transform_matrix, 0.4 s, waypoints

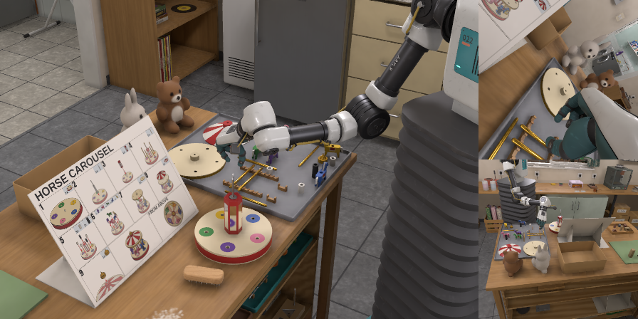R 444 -434 901, -25 -16 -95, 50 -87 2, 14, tips 15 26 124, 15 67 125, 6 43 74, -10 41 66, -22 40 60. Base. Camera 1153 892 1860, -41 -74 -54, -88 48 0
matrix: 0.831 0.497 -0.251 0.444 0.470 -0.867 -0.162 -0.434 -0.298 0.017 -0.954 0.901; gripper: 0.014; thumb: 0.015 0.026 0.124; index: 0.015 0.067 0.125; middle: 0.006 0.043 0.074; ring: -0.010 0.041 0.066; little: -0.022 0.040 0.060
base: 0.000 0.000 0.000

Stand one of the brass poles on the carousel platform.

matrix: 0.793 0.486 -0.367 0.404 0.441 -0.874 -0.203 -0.456 -0.419 -0.001 -0.908 0.861; gripper: 0.005; thumb: 0.015 0.033 0.123; index: 0.015 0.059 0.124; middle: 0.006 0.043 0.073; ring: -0.010 0.041 0.065; little: -0.021 0.040 0.059
